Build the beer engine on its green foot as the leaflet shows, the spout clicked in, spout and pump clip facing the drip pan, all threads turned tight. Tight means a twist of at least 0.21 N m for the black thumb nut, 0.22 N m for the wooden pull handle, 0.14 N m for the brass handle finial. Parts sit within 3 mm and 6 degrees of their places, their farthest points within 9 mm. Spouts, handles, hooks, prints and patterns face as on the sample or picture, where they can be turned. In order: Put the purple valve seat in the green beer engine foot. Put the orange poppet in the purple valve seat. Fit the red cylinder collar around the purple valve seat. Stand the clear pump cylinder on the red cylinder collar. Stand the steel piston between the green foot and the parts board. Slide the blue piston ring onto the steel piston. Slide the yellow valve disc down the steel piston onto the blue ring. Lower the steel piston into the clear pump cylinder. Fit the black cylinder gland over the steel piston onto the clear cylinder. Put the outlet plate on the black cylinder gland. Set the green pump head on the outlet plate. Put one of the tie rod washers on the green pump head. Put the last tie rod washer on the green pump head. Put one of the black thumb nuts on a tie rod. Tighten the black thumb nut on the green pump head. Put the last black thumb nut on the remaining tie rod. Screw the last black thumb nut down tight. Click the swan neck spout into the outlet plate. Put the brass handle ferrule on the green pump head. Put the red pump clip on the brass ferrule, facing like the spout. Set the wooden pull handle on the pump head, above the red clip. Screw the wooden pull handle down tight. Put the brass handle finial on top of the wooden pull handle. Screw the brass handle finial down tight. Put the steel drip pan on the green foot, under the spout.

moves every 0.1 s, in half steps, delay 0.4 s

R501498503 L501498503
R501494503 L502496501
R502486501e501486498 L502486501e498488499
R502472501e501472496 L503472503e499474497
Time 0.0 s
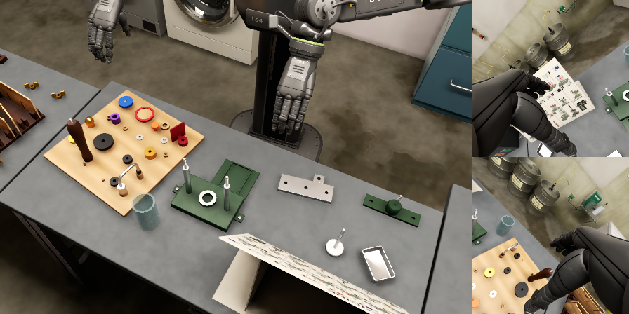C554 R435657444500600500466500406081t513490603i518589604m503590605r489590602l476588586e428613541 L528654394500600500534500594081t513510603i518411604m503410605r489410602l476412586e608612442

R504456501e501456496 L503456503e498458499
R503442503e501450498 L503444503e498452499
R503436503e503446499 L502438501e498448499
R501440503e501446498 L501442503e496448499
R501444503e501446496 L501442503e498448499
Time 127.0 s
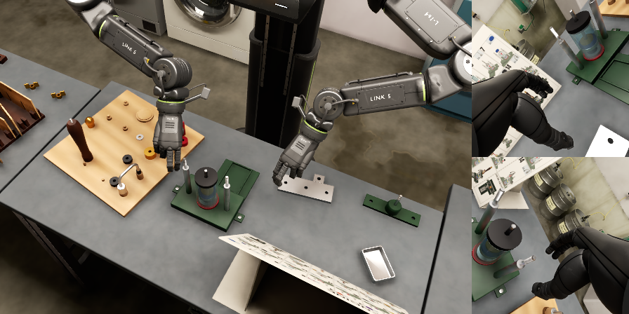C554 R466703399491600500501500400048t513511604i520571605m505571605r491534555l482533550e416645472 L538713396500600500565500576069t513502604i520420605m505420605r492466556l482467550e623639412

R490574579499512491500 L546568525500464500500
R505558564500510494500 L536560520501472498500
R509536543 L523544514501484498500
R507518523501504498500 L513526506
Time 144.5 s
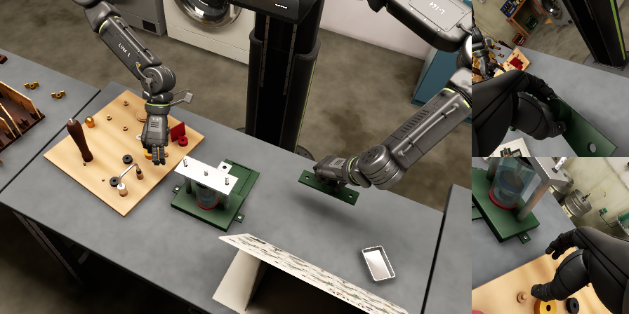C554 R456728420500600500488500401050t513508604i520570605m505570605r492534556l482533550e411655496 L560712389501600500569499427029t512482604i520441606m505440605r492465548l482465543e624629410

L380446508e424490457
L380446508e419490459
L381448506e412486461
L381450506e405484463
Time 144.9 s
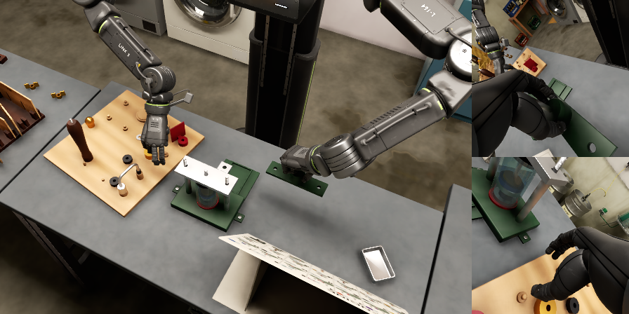C554 R455728420500600500488500401050t513508604i520570605m505570605r492534556l482533550e411655496 L539703389501600500569499427029t512482604i520441606m505440605r492465547l482465543e614628402

Re499500497 L376460507e397490469
L374472506499500502500e388500475
L376484507e386506482
L386498508e390512490
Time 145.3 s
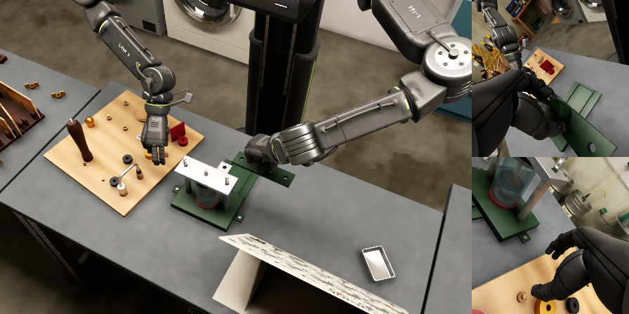C554 R455728420500600500488500401050t513508604i520570605m505570605r492534556l482533550e411655496 L515693390501600500569500427029t512482604i520441606m505440605r492465547l482465543e595625393

L414514506e413516497
L446526506e441518500
L474522502
hold
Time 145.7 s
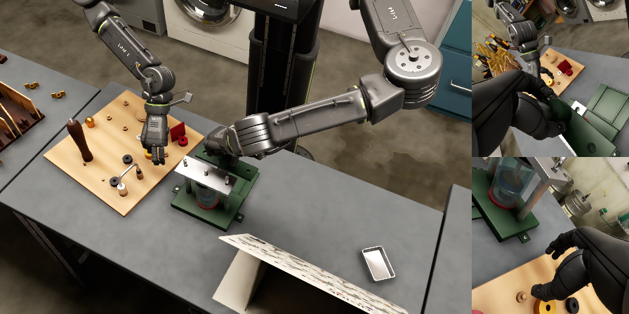C554 R455728420500600500488500401050t513508604i520570605m505570605r492534556l482533550e411655496 L496690391501600500569500427029t512482604i520441606m505440605r492465547l482465543e581625389

hold
hold
hold
hold
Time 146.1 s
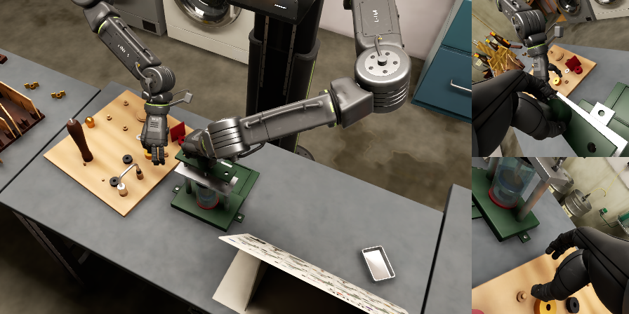C554 R455728421500600500489500401050t513508604i520570605m505570605r492534556l482533550e411655496 L486694391500600500569500427029t512482604i520441606m505440605r492465547l482465543e569627389

hold
L506498502
hold
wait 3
L502502501503494503500
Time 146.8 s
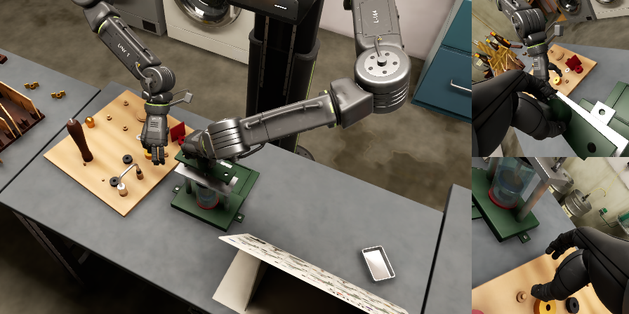C554 R455728421500600500488500401050t513508604i520570605m505570605r492534556l482533550e411655496 L486694391500600500569500427029t512482604i520441606m505440605r492465547l482465543e569627389

L502504501504490506500
L502506501504492506500
L501506503
L501508503
L499510502
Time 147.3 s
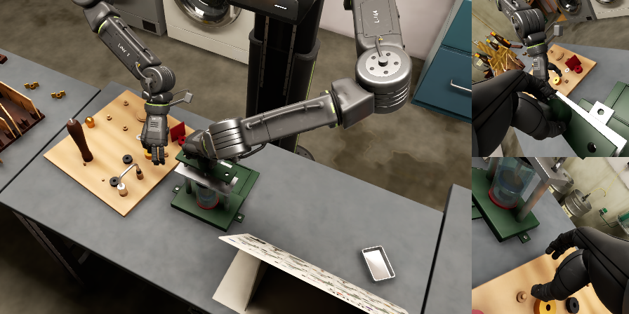C554 R455728421500600500488500401050t513508604i520570605m505570605r492534556l482533550e411655496 L487694391499600500569501428029t512482604i520441606m505440605r492465547l482465543e570628389

L499520502
L501530503
L501534503
L501530503
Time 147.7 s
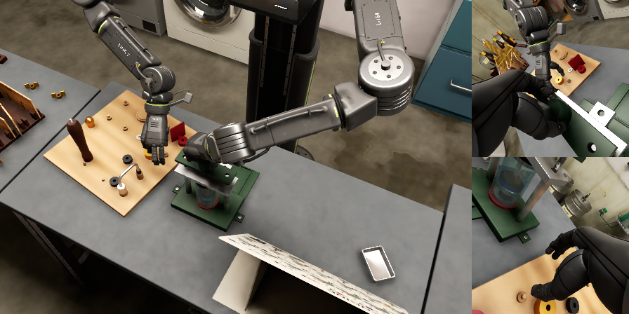C554 R455728421500600500488500401050t513508604i520570605m505570605r492534556l482533550e411655496 L487696391497600502572504430029t512482604i520441606m505440605r492465547l482465543e571630389

L502520501
hold
hold
L503500503
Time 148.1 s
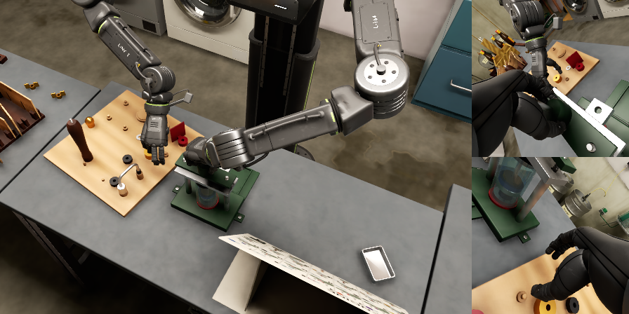C554 R455728421500600500488500401050t513508604i520570605m505570605r492534556l482533550e411655496 L487700391497600502572504430029t512482604i520441606m505440605r492465547l482465543e570633390

hold
hold
Lt501490498i499506498m501505498
Lt501500500i500500501m500501500
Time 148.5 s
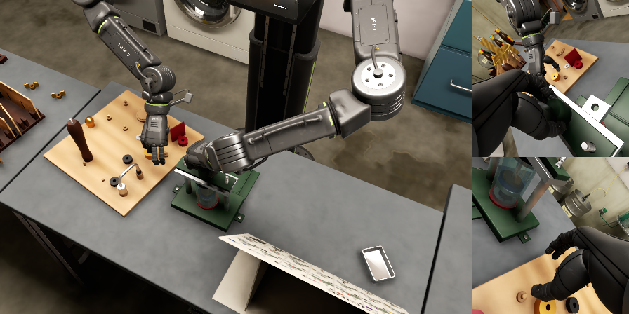C554 R455728421500600500488500401050t513508604i520570605m505570605r492534556l482533550e411655496 L487703391497600502572504430029t512482604i520441606m505440605r492465547l482465543e570634390

Lt500501500i500499500m500499500
Lt500501500i500498500m500498500
Lt500501500i500498500m500498500
Lt500502500i500497500m500497500
Lt500507500i500492500m500492500r500500502l500501503
Lt500506500r500501503
Lt500504500r500502506l500502505
Lr500501505l500500503
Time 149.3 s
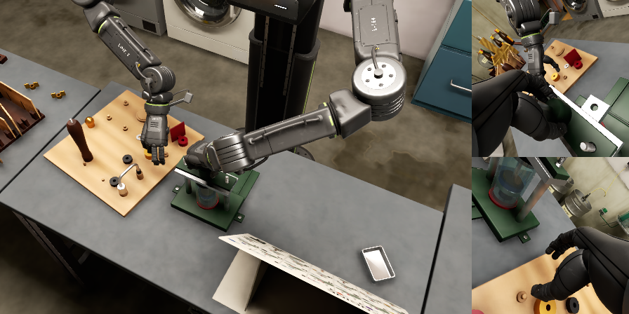C554 R455728421500600500488500401050t513508604i520570605m505570605r492534556l482533550e411655496 L487703391497600502572504430034t513485604i520438606m505438605r492465547l482465543e570634390

R501490511500502500500t500506500i500495500m500495500 L501488498500498500500l500500502
R497478528500506500500 L501468496500496500500r500500503l501501502
R493466554500510500500i500495500m500495500 L502446482500488500500t500501500i500499500m500499500l501501502e512464495
R487462580500516500500t500504500i500495500m500495500 L503432463500476500500
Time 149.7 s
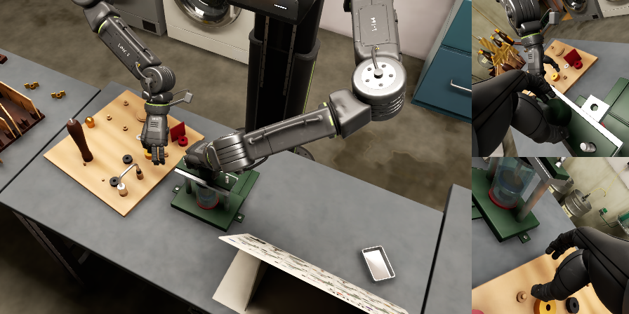C554 R455728421500600500488500401050t513508604i520570605m505570605r492534556l482533550e411655496 L487703391497600502572504430048t512491604i520431606m505430605r492466553l482467547e570634390

R486482590500520500500t500502500i500499500m500499500 L507432446498464499500
R487526588500520500500t500508499i500496499m500496499r500500498l500500499 L512440437498458499500
R490558572500516500500t500501500i500499500m500499500r500500499l501500500 L517450434498456499500
R494568551500512500500t500507499i500495499m500496499r500500499l500500499 L521458435500454500500
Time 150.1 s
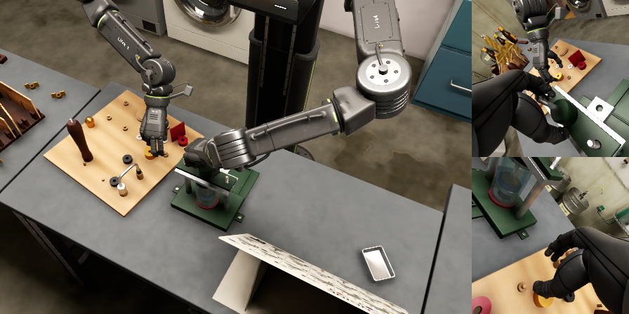C554 R454724426500600500485500401039t513514604i520565605m505565605r492534556l482533550e409654499 L487697389497600502575504434049t512491604i520430606m505430605r492466555l482467550e571632390

R497552528t500498501i500500501m500500501r500500501l500500501 L525462441501454498500
R500530513t500498500i500501500 L530462445501454498500e533462502
L535460450498454499500
Ri500501500 L540460454498454499500
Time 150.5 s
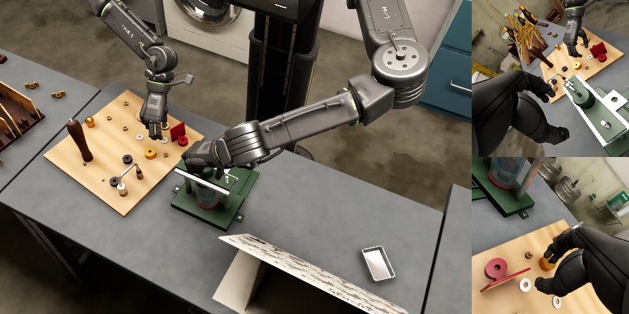C554 R452730441500600500473500404030t513519604i520561605m505561605r492534555l482533550e408654512 L489686377497600501590503457050t512492604i520430606m505429605r492466556l482467550e577623389

R503500503 L545462458498454499500
Rl500500499 L548462463501454498500
L553460466501454498500e542456513
L558458470501454498500e546450519
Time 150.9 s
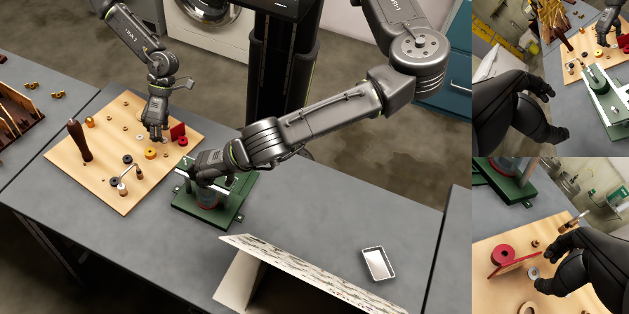C554 R452734442500600500472500404032t513517604i520562605m505562605r492534556l482533551e410655513 L494680367498600500599502484050t512492604i520430606m505429605r492466556l482467550e584617390

L563458474501454498500
L566456479501454498500
L562460484501460498500
L551468491501468498500
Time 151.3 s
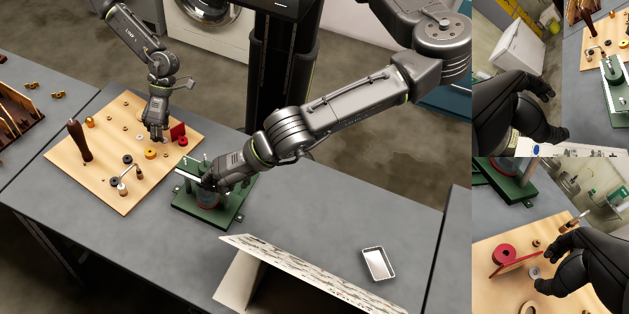C554 R452734443500600500472500404033t513517604i520562605m505562606r492534556l482533550e410656513 L502674361499600500600501508050t512492604i520430606m505429605r492466556l482467550e590612391

L535478494501478498500
L519488500
hold
hold
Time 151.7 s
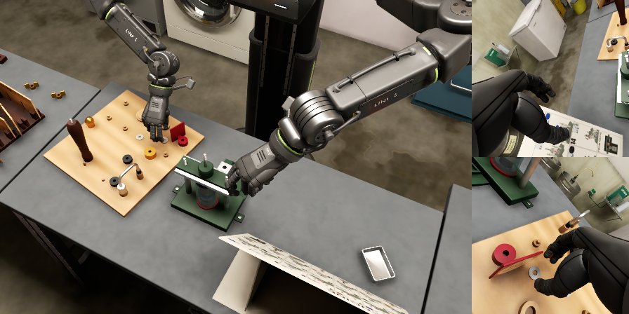C554 R452734443500600500472500404033t513517604i520562605m505562606r492534556l482533550e409656513 L513667358499600500594501533050t512492604i520430606m505429605r492466556l482467550e599604395

hold
hold
hold
Rt500499500i500501500
Rt500493501i499508501m499492496
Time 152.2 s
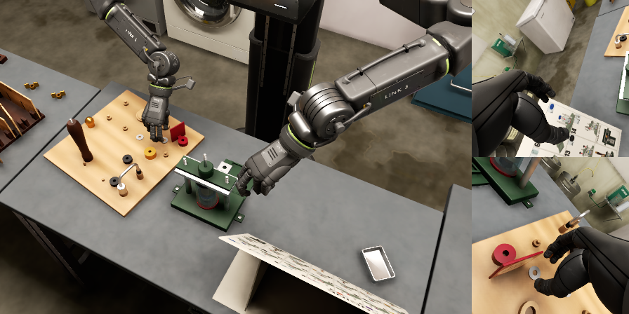C554 R452734443500600500472500404033t513517604i520562605m505562606r492534556l482533550e409656513 L516665357500600500592500540050t512492604i520430606m505429605r492466556l482467550e602602397

Rt500485501i497515501m499479481
Rt500477500i496520500m500478468
Ri495516498m500486466
Rt500487498i496510498m500495480
Ri497505498m501498492
Rm500499495
hold
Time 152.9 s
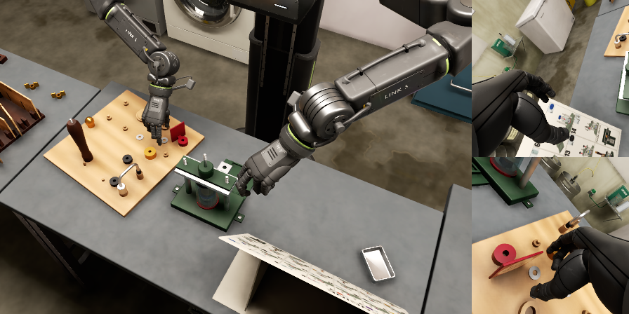C554 R452734443500600500472500404050t513498605i517582606m504539579r492534556l482533550e409656513 L516665357500600500592500540050t512492604i520430606m505429605r492466556l482467550e602602397

Rt500505501i499493500
Rt500509500i500488494
Rt500511495i500489492
Rt500513488i500490487
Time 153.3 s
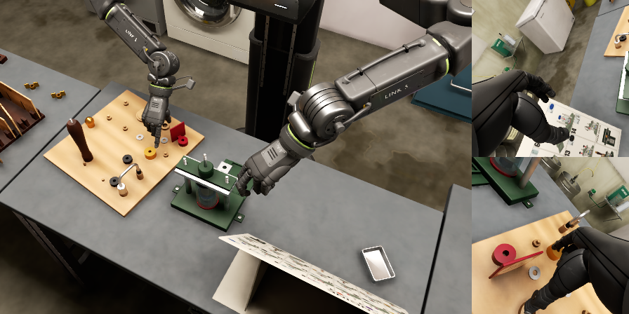C554 R452734443500600500472500404059t513490603i513587604m505536565r492534556l482533550e409656513 L516665357500600500592500540050t512492604i520430606m505429605r492466556l482467550e602602397

Rt500511488i500490492
Rt501511491i501490495
Rt500503499i500500499
Rt500504499i501497499m500500498r500500498l501500499
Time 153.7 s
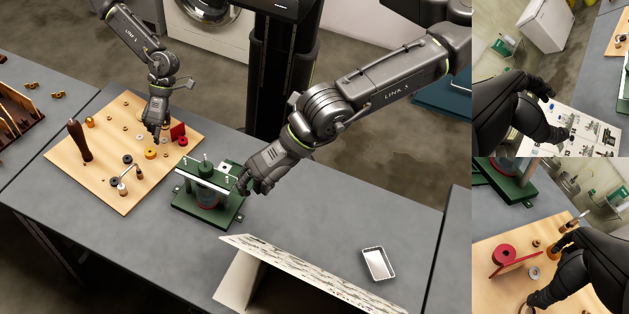C554 R452734443500600500472500404042t513501602i513574598m505536562r492534556l482533550e409656513 L516665357500600500592500540050t512492604i520430606m505429605r492466556l482467550e602602397

Rt500504499i500499500m500501500r500500499l501500500
Rt500504498i500496499m501500500
Rt500504498i500496499m500500498r500500498l500500498
Rt500503499i501496499m500500497
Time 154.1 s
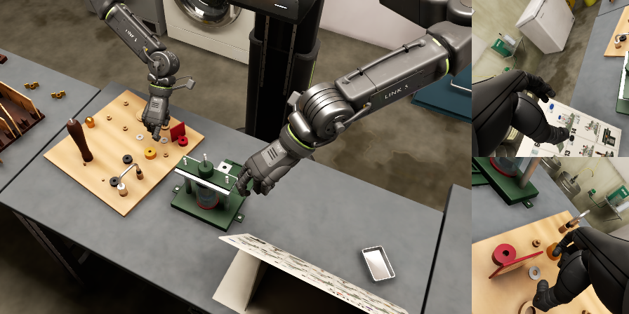C554 R452734443500600500472500404026t514512592i513565592m505536562r492534556l482533550e409656513 L516665357500600500592500540050t512492604i520430606m505429605r492466556l482467550e602602397

Rt500499500i500500501m500500501r500500501l500500501
Rt500498501i500500501
R499506502t500499501i499502501
R499520502e503504490
